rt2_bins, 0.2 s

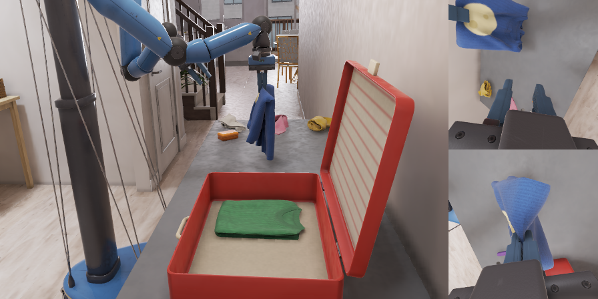R 614 1 295, 0 0 -100, 100 0 0, 6. L 383 84 329, 59 0 -81, -81 0 -59, 34. Base. Camera 654 -1492 574, -12 94 -32, 99 11 -4

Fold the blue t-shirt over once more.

0 128 128 128 128 128 128 244 128 128 128 128 128 128 164 128 128 128
